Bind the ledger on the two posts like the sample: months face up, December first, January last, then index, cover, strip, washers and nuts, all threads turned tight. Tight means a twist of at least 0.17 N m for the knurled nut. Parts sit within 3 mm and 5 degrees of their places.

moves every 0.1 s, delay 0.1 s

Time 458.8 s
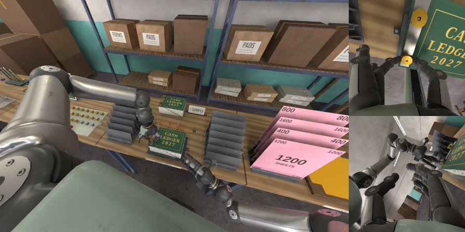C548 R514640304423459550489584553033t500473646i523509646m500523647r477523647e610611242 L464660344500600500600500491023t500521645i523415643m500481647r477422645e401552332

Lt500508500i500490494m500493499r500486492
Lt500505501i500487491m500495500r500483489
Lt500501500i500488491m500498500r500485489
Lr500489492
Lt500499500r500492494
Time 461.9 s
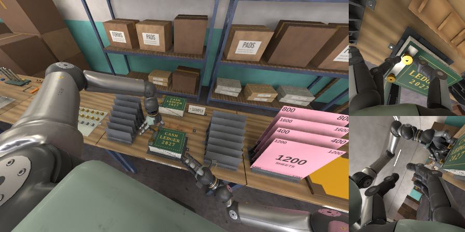C548 R514640304423459550489584553033t500473646i523509646m500523647r477523647e610611242 L469660363500600499596500526024t500522645i523400631m500480646r477397629e410552337

L500499499500519500500t500497499m500505498
L500499499501530500500t500487495i500501500m500520492r500503502
L500499499501523500500t500477490i500503503m500532483r500506505
L500499499500509500500t500475488i500506505m500535480r500506505
Lt500474488i500506504m500535480r500506505
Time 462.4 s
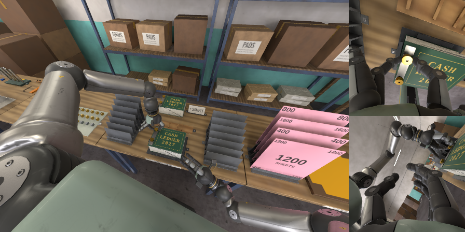C548 R514640304423459550489584553033t500473646i523509646m500523647r477523647e610611242 L469660363500600500600500494019t500520644i523403634m500484646r477400632e410551337

Lt500475488i500506504r500506505
L500498499500501500500i500505503r500507505
L500498499500506500500i500507504r500507505
L500498499500510500500i500507504
L500498499500508500500i500507504r500504503
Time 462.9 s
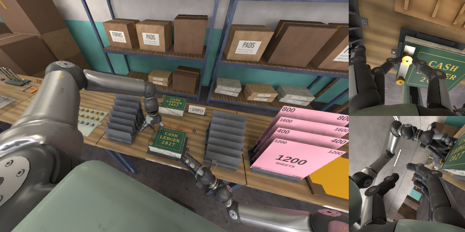C548 R514640304423459550489584553033t500473646i523509646m500523647r477523647e610611242 L469660363500600499599500489018t500519644i523411639m500484645r477409639e410551337

Li500506503
Li500505502r500501500
hold
Li500504502r500499499
hold
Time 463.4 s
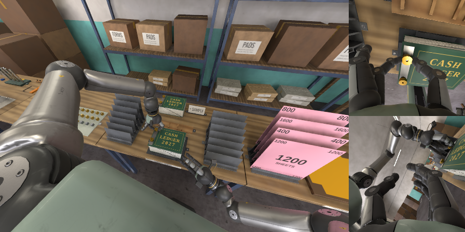C548 R514640304423459550489584553033t500473646i523509646m500523647r477523647e610611242 L469660363500600499598500482018t500519644i523420644m500484645r477415642e410550337

hold
hold
hold
L500498498501506500500
L500498498501511500500
L500498499500508500500
